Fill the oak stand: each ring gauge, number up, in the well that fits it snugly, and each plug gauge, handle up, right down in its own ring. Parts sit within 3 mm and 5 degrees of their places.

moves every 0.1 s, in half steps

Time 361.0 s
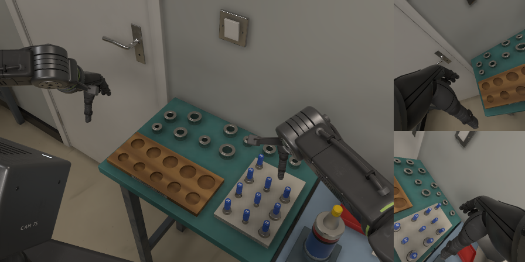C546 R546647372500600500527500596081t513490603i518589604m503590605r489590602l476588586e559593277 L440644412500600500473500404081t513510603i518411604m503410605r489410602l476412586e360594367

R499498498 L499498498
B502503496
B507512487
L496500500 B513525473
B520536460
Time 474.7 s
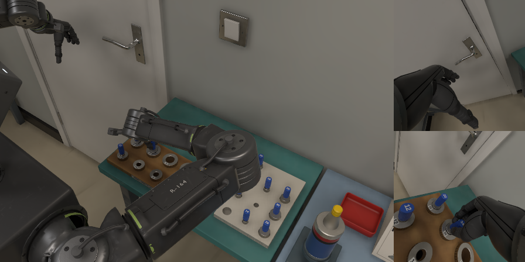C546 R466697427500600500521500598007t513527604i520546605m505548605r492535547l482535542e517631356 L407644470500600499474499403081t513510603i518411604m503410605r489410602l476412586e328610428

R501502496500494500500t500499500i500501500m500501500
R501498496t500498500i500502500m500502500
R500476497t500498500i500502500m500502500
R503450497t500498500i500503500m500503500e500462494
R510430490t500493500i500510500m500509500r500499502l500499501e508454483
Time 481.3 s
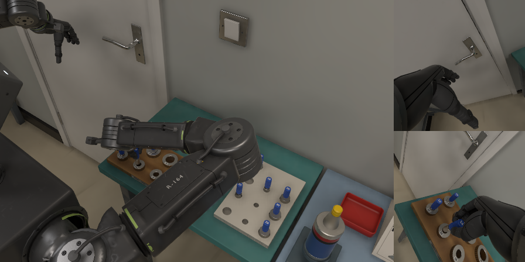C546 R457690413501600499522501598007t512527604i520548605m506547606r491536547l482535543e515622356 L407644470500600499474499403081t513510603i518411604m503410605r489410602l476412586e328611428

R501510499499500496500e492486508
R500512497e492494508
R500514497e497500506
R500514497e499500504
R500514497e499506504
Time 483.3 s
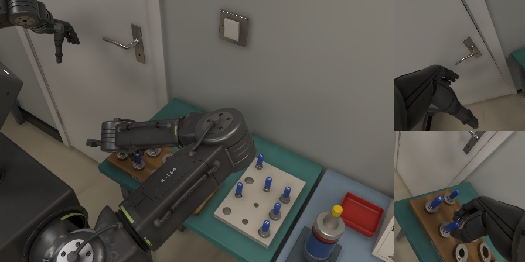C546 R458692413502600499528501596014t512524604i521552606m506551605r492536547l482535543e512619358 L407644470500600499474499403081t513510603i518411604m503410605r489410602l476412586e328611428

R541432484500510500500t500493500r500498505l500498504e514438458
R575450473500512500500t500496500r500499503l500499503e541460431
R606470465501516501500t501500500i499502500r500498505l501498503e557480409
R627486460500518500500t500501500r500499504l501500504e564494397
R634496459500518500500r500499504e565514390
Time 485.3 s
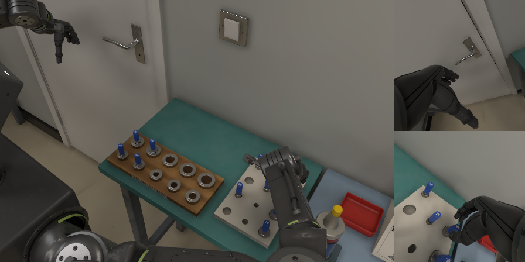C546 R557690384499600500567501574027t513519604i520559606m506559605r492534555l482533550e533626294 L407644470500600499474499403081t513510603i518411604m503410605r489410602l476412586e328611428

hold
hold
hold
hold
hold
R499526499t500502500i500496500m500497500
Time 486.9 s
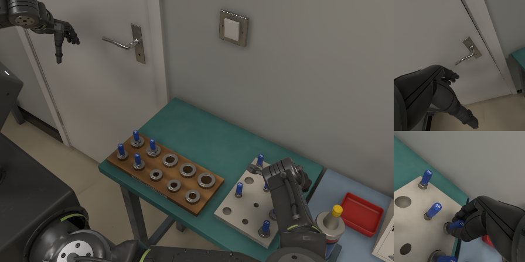C546 R559697384500600500568500574008t513526605i520547606m505548606r492534554l482533549e533629295 L407644470500600499474499403081t513510603i518411604m503410605r489410602l476412586e328611428

R499494499t501510497m500496498r500500497l501500498
R496474499l501501498
R493448501i498494498r500500498
R472420511m500495497r500500498l500500498
R446404520e496462504
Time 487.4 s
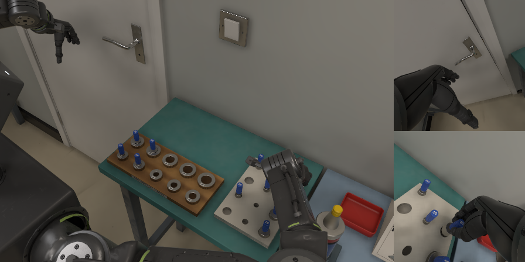C546 R556689385500600500568500574008t513527604i520547606m506548605r492534551l482533546e533627294 L407644470500600499474499403081t513510603i518411604m503410605r489410602l476412586e328611428

R414416535t501511496i499493497m499494497r500500498l500500498
R390442545t501513496r500500498
R374474552r500500498l500501498
R368494555r500501498
R366508555e499480595
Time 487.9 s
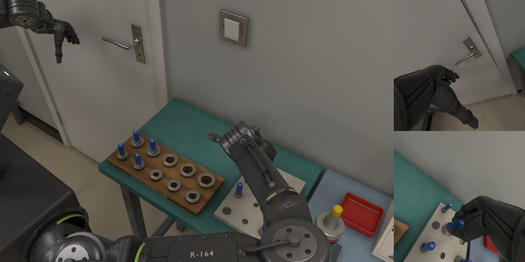C546 R533680395500600500568500574007t512528604i521547605m505547605r492534548l482534544e533621302 L407644470500600499474499403081t513510603i518411604m503410605r489410602l476412586e328611428

R366512555e493480606
R364514554e487482612
R367514554e482490615
R366516555t502512496i498492497r499501499l500501499e468482626
R366516555e449460633
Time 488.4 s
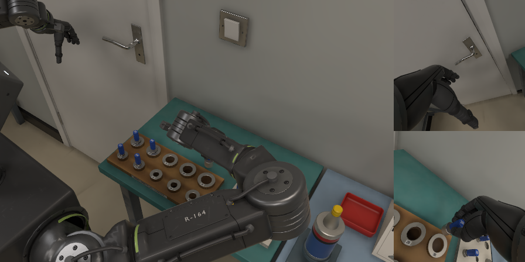C546 R505684406500600500568500574007t512528604i521547605m505547605r492535547l482535543e530617325 L407644470500600499474499403081t513510603i518411604m503410605r489410602l476412586e328611428

R367518554e434456637
R370520551e422458632
R388524544e424472613
R412526534e439492586
R448520518e462502552
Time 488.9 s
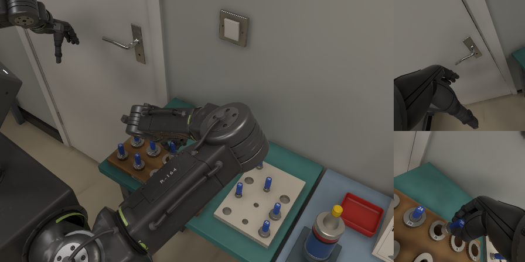C546 R481689417500600499568500574007t513528604i521547605m505547605r491535547l482535543e515610351 L407644470500600499474499403081t513510603i518411604m503410605r489410602l476412586e328611428

hold
hold
hold
R500498497
hold
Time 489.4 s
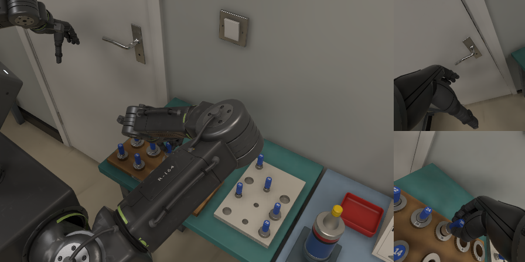C546 R479690417500600500568500574007t513528604i521547605m505547605r491535547l482535543e513610354 L407644470500600499474499403081t513510603i518411604m503410605r489410602l476412586e328611428

R500502497
R501506499501500499500
R503510497
R501512499
R500512497501502499500i497491497r500501500
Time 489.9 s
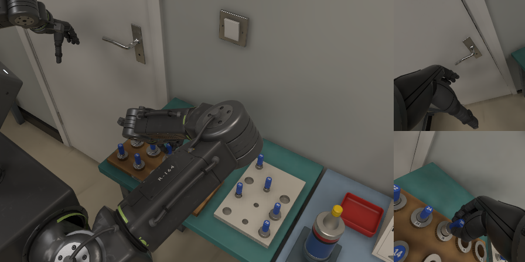C546 R480692417500600500568500574007t513528604i521547605m505547605r491535547l482535543e513611354 L407644470500600499474499403081t513510603i518411604m503410605r489410602l476412586e328611428

R500512497
R500514497
R501514496
R501514496
R500512497
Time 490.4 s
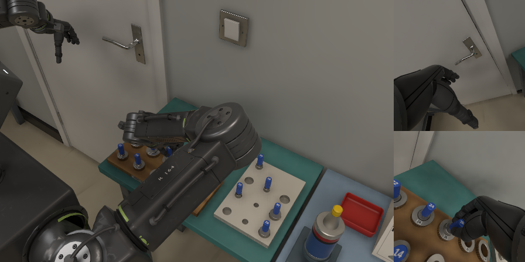C546 R480695417501600500568499573007t512528604i520547606m505547605r491536547l482535543e513614356 L407644470500600499474499403081t513510603i518411604m503410605r489410602l476412586e328611428

R500512497
R500512497
R500510497
hold
hold
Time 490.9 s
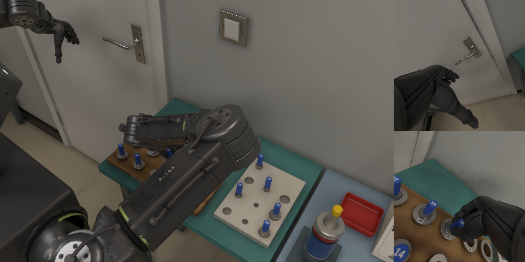C546 R480697417501600501568499573007t512527604i520547606m505547605r491536547l482535543e513615356 L407644470500600499474499403081t513510603i518411604m503410605r489410602l476412586e328611428

hold
R501498499
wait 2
R500500497
hold
R500498497
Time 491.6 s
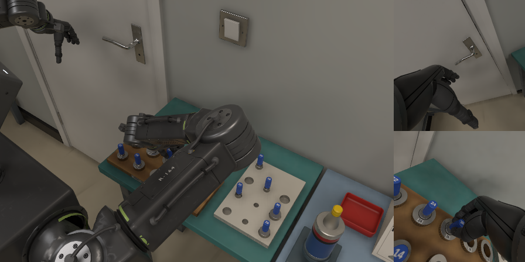C546 R480697417501600501568499573007t512527604i520547606m505547605r491536547l482535543e513615356 L407644470500600499474499403081t513510603i518411604m503410605r489410602l476412586e328611428

hold
hold
hold
R500500497500498500500t501508498i499494498m500497499
R500502497500496500500t500501500i500499500m500499500
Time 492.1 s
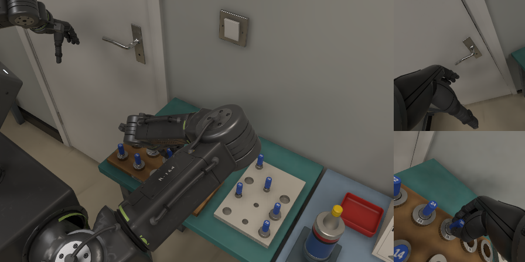C546 R480697417501600500568499573007t512527604i520547606m505547605r491536547l482535543e513615356 L407644470500600499474499403081t513510603i518411604m503410605r489410602l476412586e328611428

R500504497500494500500t500499500i500501500m500501500
R500498497500494500500t500499500i500502500m500502500
R500474497500492500500t500498500i499502500m500503500
R504446496500490500500t500498500i499503500m500503500
R520432489500490500500t500493500i499510500m500508500r500499502l500499502
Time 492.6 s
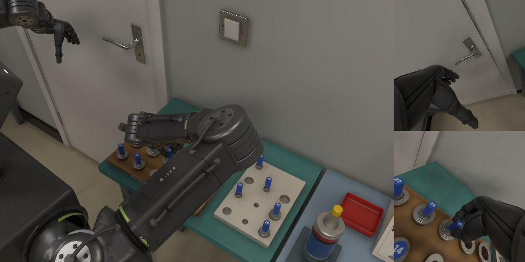C546 R480693417501600500564499577013t512524604i520550606m505550605r491536547l482535543e514613354 L407644470500600499474499403081t513510603i518411604m503410605r489410602l476412586e328611428

R541436479500488500500t500493500i500510499m500508500r500498503l500499503e527456439
R576456466500486500500m500507500r500498505l500498505e544472417
R606478456500484500500t501499500m501503500l500500503e557486393
R626496450499484501500l500500503e561508383
R632506448499482501500r500500502e559528376
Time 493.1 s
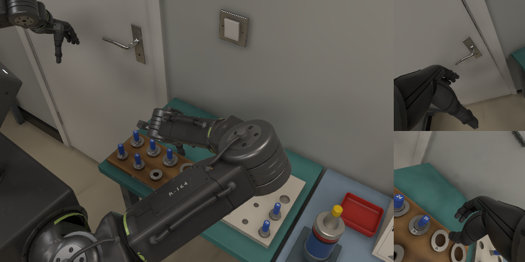C546 R496685411501600500556499583028t513519604i520560605m505559605r491534552l481534547e523608336 L407644470500600499474499403081t513510603i518411604m503410605r489410602l476412586e328611428

R633510446500482500500t500501500e554546373
R632512445500482500500r500500502l501500501e547560371
R634514445500484500500r500500502e534558378
R634512445500484500500e521556391
R634514445500482500500l500499501
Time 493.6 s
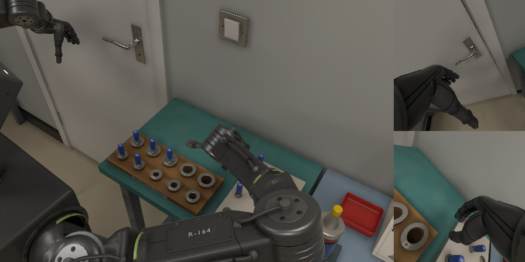C546 R524688400500600500545500589027t513519604i520560605m506559605r491534555l482534549e533619310 L407644470500600499474499403081t513510603i518411604m503410605r489410602l476412586e328611428

R629512448500482500500
R615510453501484499500e501534442
R593508463501488499500e500526458
R559506475e500518477
Re500508492
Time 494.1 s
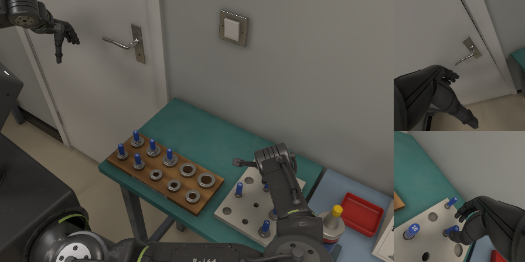C546 R546690392499600500535500594027t513519604i520560605m506559605r491534555l482533550e533625298 L407644470500600499474499403081t513510603i518411604m503410605r489410602l476412586e328611428

hold
hold
hold
R499498499
R499512499t500505500i500496500m500495500
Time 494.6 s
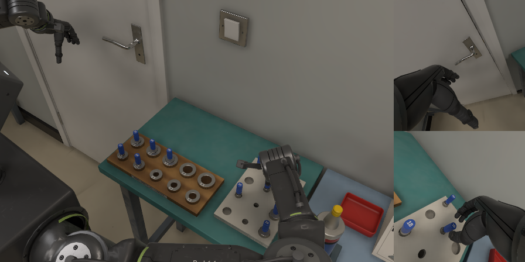C546 R547690391500600500535500594027t513520604i520560605m506559605r491534555l482533550e533626297 L407644470500600499474499403081t513510603i518411604m503410605r489410602l476412586e328611428

R499540499500498500500
R499550499i500496500m500495500
R499538499t500504500i500496500m500495500
Rt500504500i500496500m500495500
R499504499t500504500i500496500m500495500
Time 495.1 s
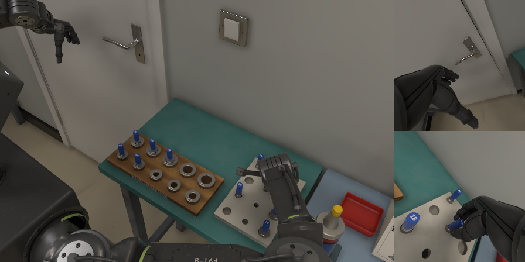C546 R547697391500600500534500594013t513526604i520553605m506550605r491534555l482533550e533628299 L407644470500600499474499403081t513510603i518411604m503410605r489410602l476412586e328611428

Rt500504500i500496500m500495500
Rt500499500i500496500m499500500
Ri500495500
Rt500503499i500499500m500497499
Rt500510497i500499499m500495498r500500499l501500499
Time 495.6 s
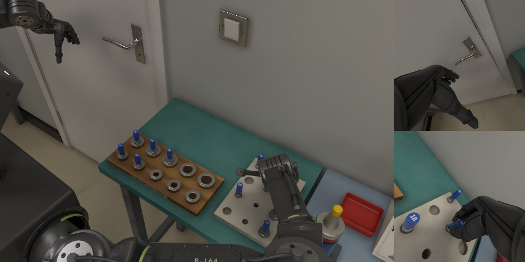C546 R547697392500600500534500594010t513526605i520549606m505549605r491534555l482533550e533628299 L407644470500600499474499403081t513510603i518411604m503410605r489410602l476412586e328611428

Rt501511497r500500497l501500498
R499488499t501511497i499497499m500495498
R499468499i499496499m500494498l501500498
R486452500r500500498l501500498
R465446504t500508498i499495498r500500498
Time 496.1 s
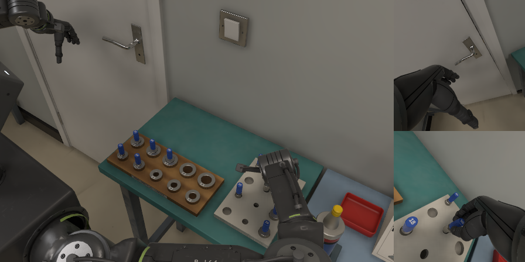C546 R547693392500600500534500594008t514529604i520550605m505548606r492534552l483533547e533627298 L407644470500600499474499403081t513510603i518411604m503410605r489410602l476412586e328611428

R432452508r500500498l500500498
R404468514e500482514
R384482517t500512497m499494497r500500498l500500498e500480528
R373494520t500513496m499493497r500501498e501486544
R368500518t500514495i499495498m500493496l500501498e501492552
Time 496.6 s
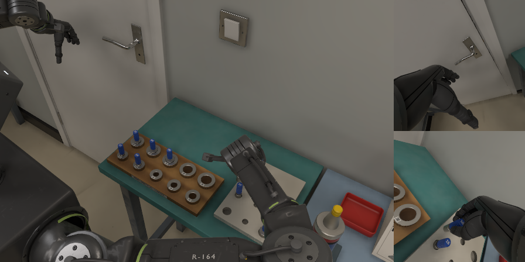C546 R525688395500600500534500594007t513529605i520550605m505548606r492534549l482533544e533624300 L407644470500600499474499403081t513510603i518411604m503410605r489410602l476412586e328611428

R368502518500500500500t500513495i499494498r500501498e501494561
R368504518
R370504517t500512496m499492496r500501499l500501499
R368504518
R370506517e483496605
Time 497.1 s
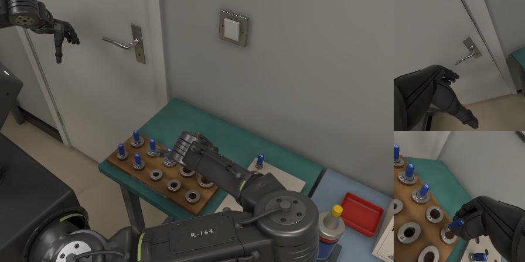C546 R498688399501600500535500594007t513529604i520550605m505548605r492535547l482535543e533623316 L407644470500600499474499403081t513510603i518411604m503410605r489410602l476412586e328611428

R368506518
R370504517
R380504516e462498612
R398502514e453480600
R428502510e460476574
